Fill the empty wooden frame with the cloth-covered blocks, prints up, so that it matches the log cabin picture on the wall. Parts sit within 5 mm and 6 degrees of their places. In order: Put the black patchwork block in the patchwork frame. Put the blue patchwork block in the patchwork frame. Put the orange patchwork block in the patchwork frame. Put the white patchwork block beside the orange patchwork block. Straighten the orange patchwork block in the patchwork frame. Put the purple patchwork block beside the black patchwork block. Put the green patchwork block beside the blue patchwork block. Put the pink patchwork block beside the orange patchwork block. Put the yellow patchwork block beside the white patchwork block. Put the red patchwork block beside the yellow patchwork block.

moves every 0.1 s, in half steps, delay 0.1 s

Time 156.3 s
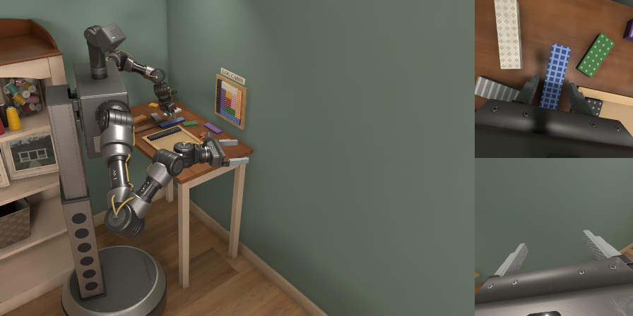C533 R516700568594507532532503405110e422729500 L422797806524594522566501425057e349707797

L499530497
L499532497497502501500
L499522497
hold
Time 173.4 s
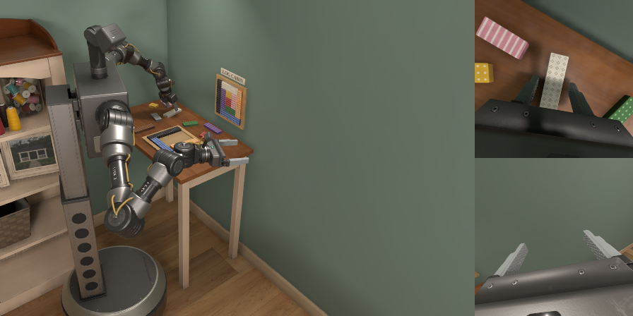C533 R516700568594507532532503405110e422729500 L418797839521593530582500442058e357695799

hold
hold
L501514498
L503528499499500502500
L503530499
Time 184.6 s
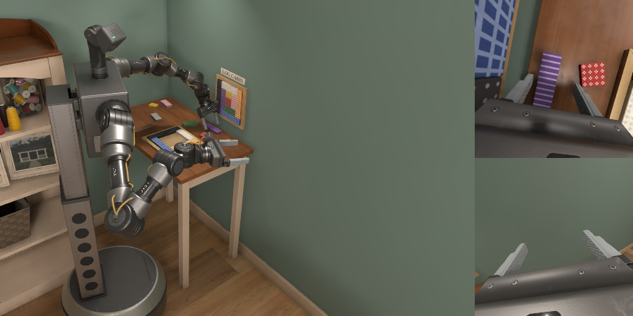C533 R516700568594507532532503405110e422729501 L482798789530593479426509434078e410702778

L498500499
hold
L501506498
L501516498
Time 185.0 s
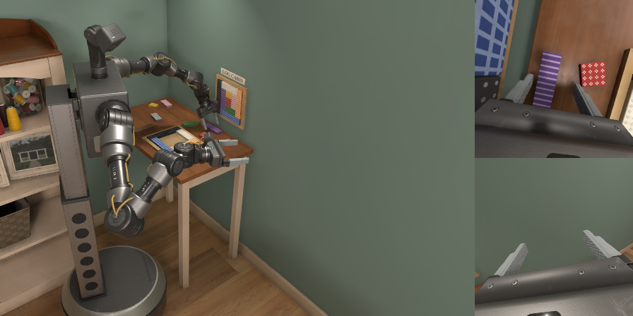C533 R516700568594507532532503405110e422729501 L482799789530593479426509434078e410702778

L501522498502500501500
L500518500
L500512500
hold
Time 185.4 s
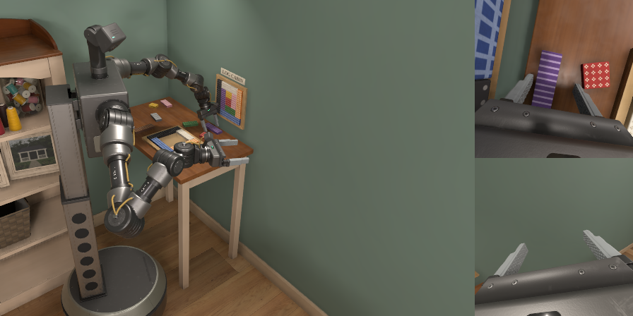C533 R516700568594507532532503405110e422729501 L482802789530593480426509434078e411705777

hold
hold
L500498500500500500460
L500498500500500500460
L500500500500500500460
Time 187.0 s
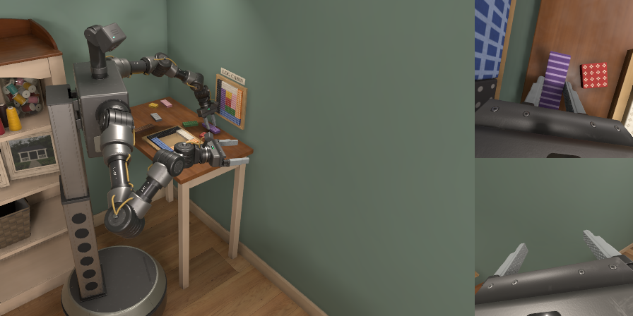C533 R516700568594507532532503405110e422729501 L482796789531593481427510432038e407698781

L441448470500456500500
L429476463499446502500
L423494460499442502500
L423500460499440502500
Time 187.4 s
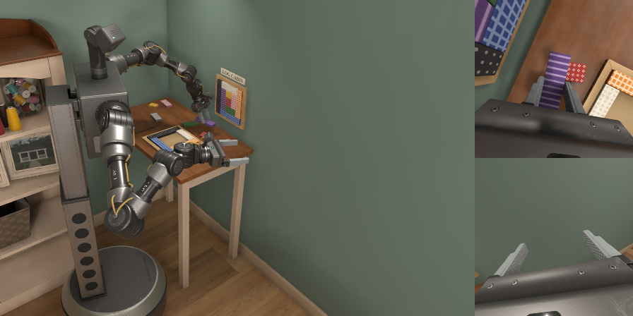C533 R516700568594507532532503405110e422729500 L470787783535593491451510413038e390691791

L421498460499438502500
L422498458499438502500
L420498457501438503500
L420500459501438503500
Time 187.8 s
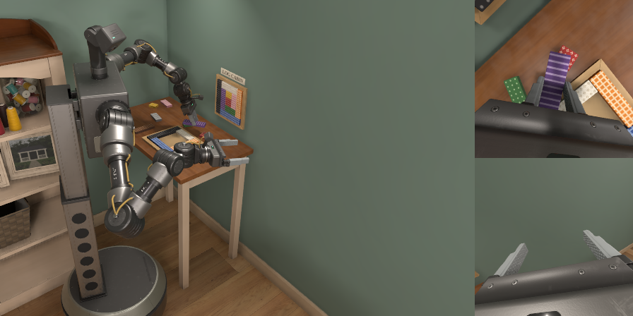C533 R516700568594507532532503405110e422729500 L455787776535594506490510401038e381692794

L419500461499438502500e503494499
L420500459498438504500e519496497
L420498459498438504500e532496491
L420500459498438504500e544498488
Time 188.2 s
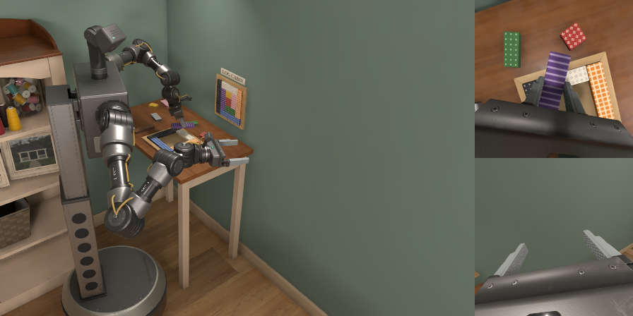C533 R516700568594507532532503405110e422729500 L439787768528594519531509405038e383691794

L423506462499442502500
L432518466499450502500
L455532478499466502500
L479544489499482502500
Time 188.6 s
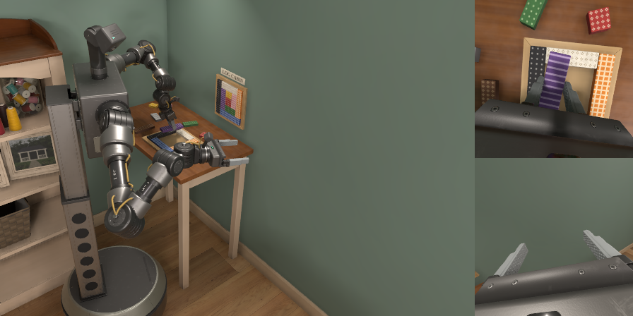C533 R516700568594507532532503405110e422729500 L425788761520594527562509422038e391693791

L492534499
L497516501
hold
hold
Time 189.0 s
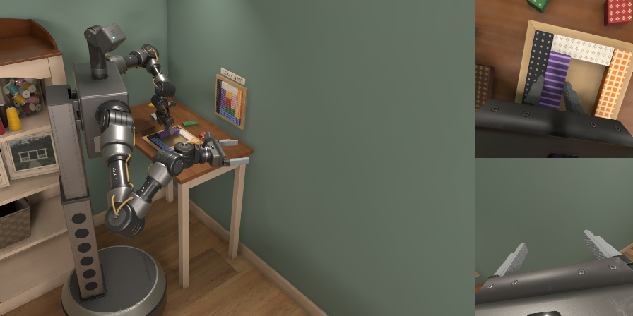C533 R516700568594507532532503405110e422729500 L423794760518595527566509425038e392697790

hold
hold
L500508500
L497516501499502502500
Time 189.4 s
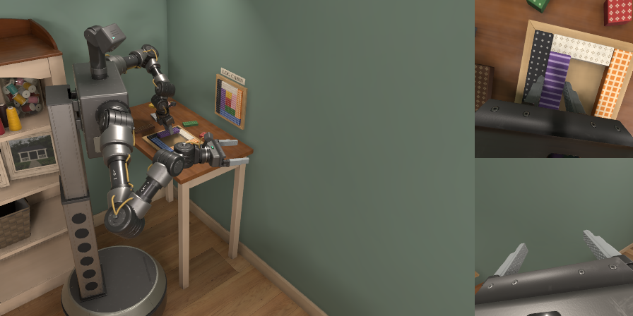C533 R516700568594507532532503405110e422729500 L423794760518595527566509425038e392697790

L499516502
L501510503502500501500
L501512503510500502500
L499516502517500505500
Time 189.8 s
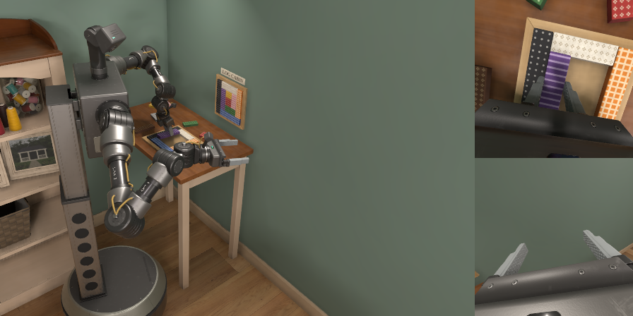C533 R516700568594507532532503405110e422729500 L423796761517594528565510425038e393699789

L500516500517500505500e567510462
L500512500513500505510e559498466
Le532494479
L499502502503500503500
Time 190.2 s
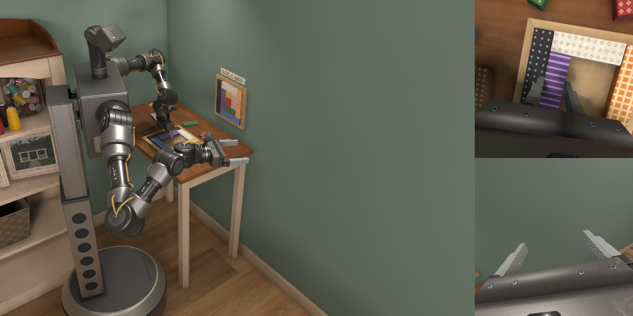C533 R516700568594507532532503405110e422729500 L423799761514592537565520426047e404700783

hold
hold
hold
hold
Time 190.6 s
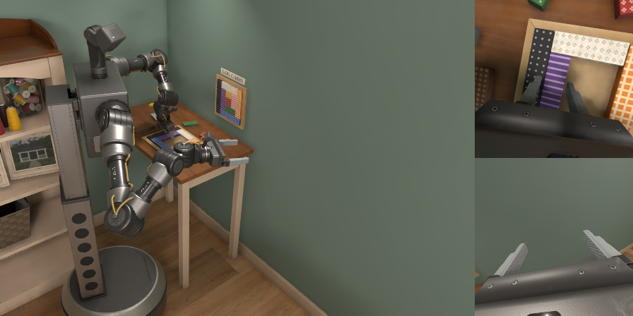C533 R516700568594507532532503405110e422729500 L423799761513592538565521427048e404700783

L503472503500502500500
L507448514498504499503e491442511
L529448546493510495500e439434538
L549468580490518494503e386458562
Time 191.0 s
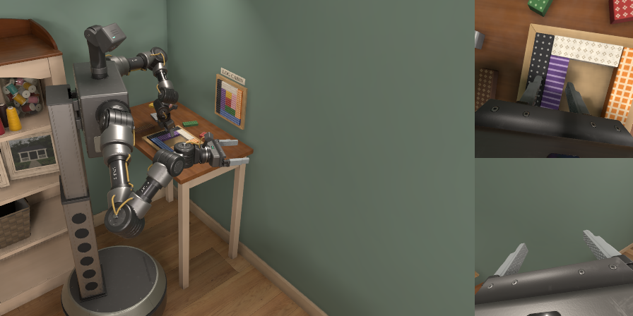C533 R516700568594507532532503405110e422729500 L424793762514592537563520425051e401692786

L566484609488524493500e360490564
L570492619486528492500e375500547
L572494622485528490500e406498531
Re501502503 L572494615485528490504e442498515
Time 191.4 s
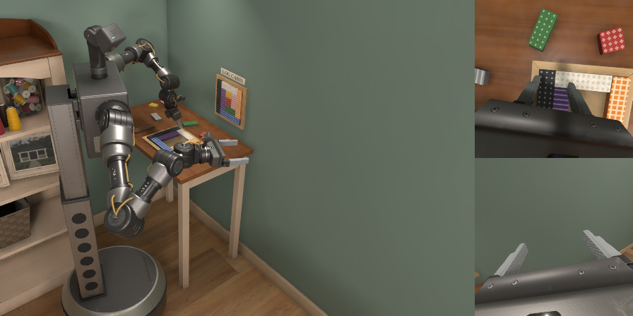C533 R516699569594507532532503405110e422729500 L437790782523594526551511415053e379690795

L569500606487526490500
L559510593490522494500
L538534565493514495500
L519544534
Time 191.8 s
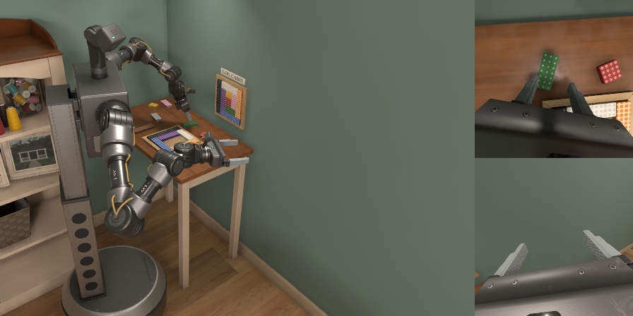C533 R516700568594507532532503405110e422730501 L449791802531594514538501407057e377692796

L505536509498502499500
hold
hold
L498500499
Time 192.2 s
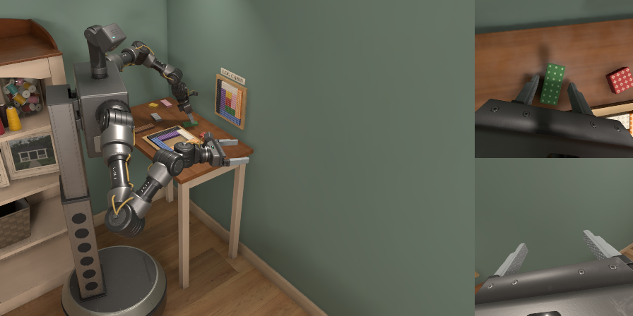C533 R516700568594507532532503405110e422730501 L451797804531594512536500407057e378694795

hold
hold
L499514502
L499526502
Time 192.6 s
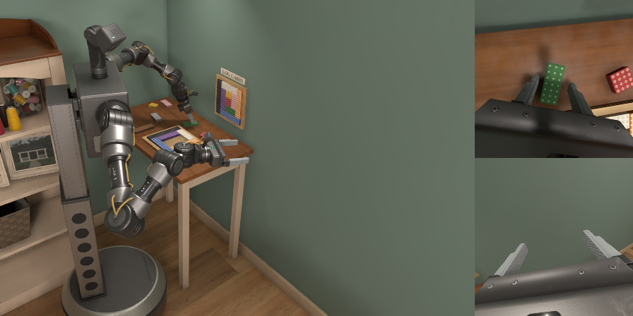C533 R516700568594507532532503405110e422730501 L451797804532594512536500407057e378695795

L499528502502500501500
L502518501
hold
hold
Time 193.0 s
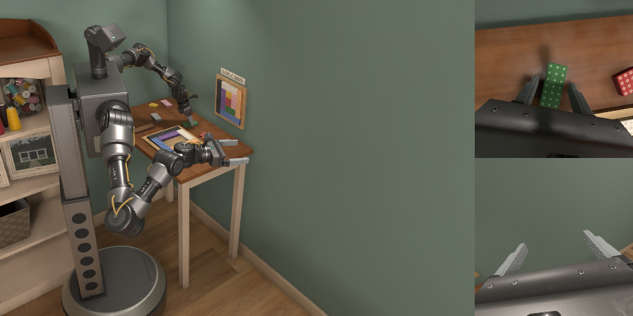C533 R516700568594507532532503405110e422730501 L451801804531594512536500407057e380697794

hold
L498500499500500500468
hold
hold
hold
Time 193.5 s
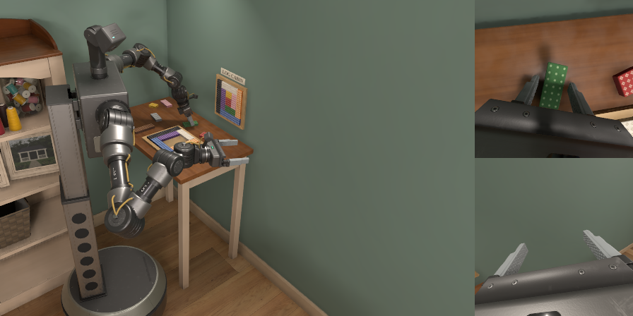C533 R516700568594507532532503405110e422730501 L451801804531594513536500407045e380697794

hold
hold
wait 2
L500470500
L498442495500502500500
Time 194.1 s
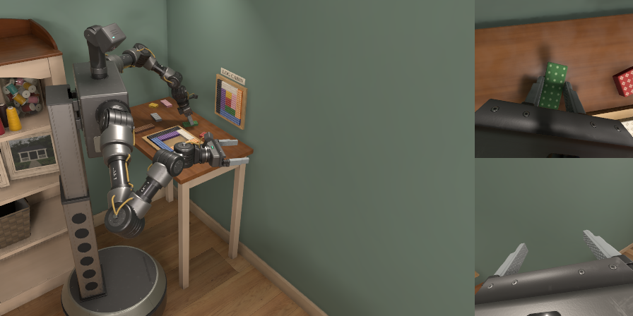C533 R516700568594507532532503405110e422730501 L450801804531594512536500407038e379696795

L490422470500516500500
L478428437499534502500
L465452406499550502500e461464512
L458478386498560504500
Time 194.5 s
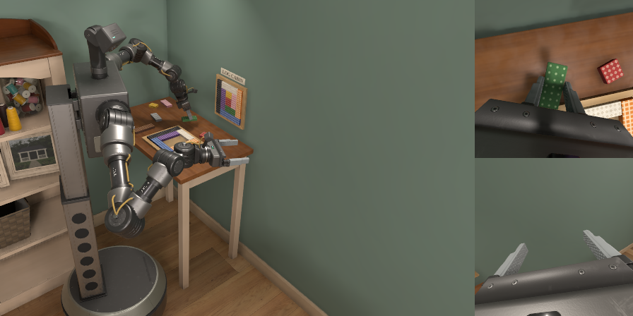C533 R516700568594507532532503405110e422730501 L448788797533594508523501403038e372689797

L454496378498566504500
L455498376498568504500e477508504
L454500378498566504500
L453500377500566504500
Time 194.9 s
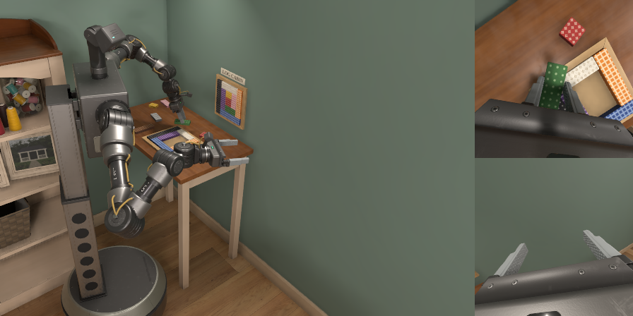C533 R516700568594507532532503405110e422729500 L439786774531595494480501402038e368689798

L453498377500566504500
L451500376500566504500
L456506385499562502500
L463514401499554502500
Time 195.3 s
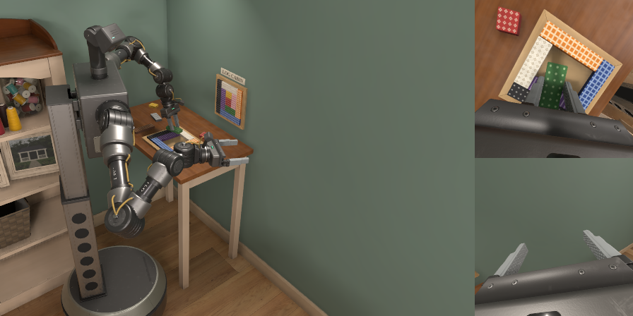C533 R516700568594507532532503405110e422729500 L430786750524596483440501420038e373690797

L474530437499536502500
L487542469
L495534491500504500500
L498516499
